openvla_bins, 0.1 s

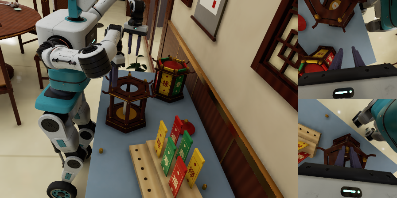R -179 -79 1052, -14 81 58, -55 -54 63, 18. L -92 -276 1251, -14 81 57, -97 -22 7, 35. Base. Camera 834, 15 -81 -57

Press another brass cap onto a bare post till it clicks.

127 131 130 129 128 128 0 128 128 128 128 128 128 69 128 128 128
